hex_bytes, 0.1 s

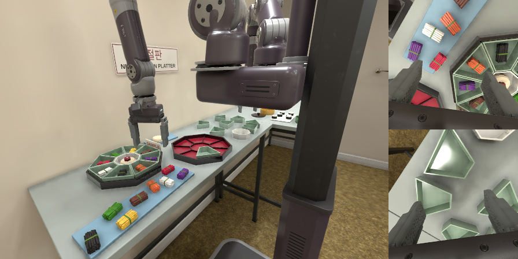R 320 251 1054, 0 100 0, -98 0 -21, 90. L -152 223 532, 1 100 1, -98 1 18, 91. Base. Camera 372, -1 33 94, 100 4 0

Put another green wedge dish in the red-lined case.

79975E8AF81C8038C70AE8818908027FF81A70D090800800800
